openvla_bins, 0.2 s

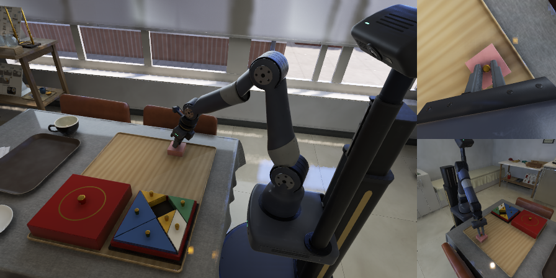R -140 20 1153, -38 61 69, 51 -49 71, 20. Base. Camera 1496, 4 -81 -58

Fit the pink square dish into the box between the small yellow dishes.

128 128 128 128 128 128 0 128 128 128
